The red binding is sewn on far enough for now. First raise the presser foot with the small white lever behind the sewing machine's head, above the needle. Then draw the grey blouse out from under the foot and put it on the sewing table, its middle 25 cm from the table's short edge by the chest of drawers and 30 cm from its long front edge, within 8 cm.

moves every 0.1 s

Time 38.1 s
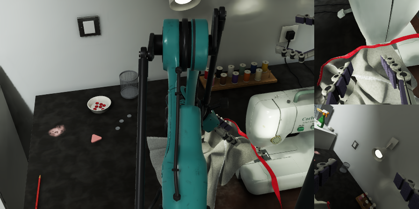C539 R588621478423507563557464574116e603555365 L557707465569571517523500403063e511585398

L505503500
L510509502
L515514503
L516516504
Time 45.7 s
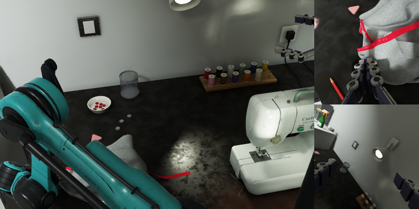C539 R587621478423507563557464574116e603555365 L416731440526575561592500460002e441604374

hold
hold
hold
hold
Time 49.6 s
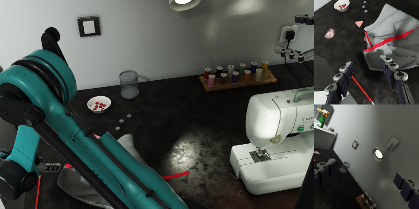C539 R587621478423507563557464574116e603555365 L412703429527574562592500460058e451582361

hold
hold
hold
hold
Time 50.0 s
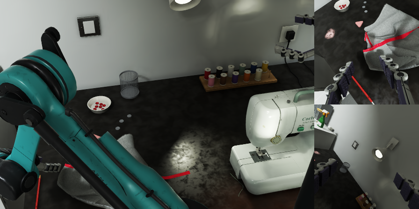C539 R587621478423507563557464574116e603555365 L412702429527574562592500460058e451582360

hold
hold
hold
hold
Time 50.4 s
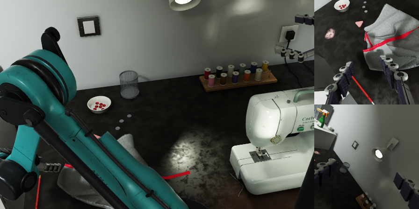C539 R587621478423507563557464574116e603555365 L412702429527574562592500460058e451582360

done
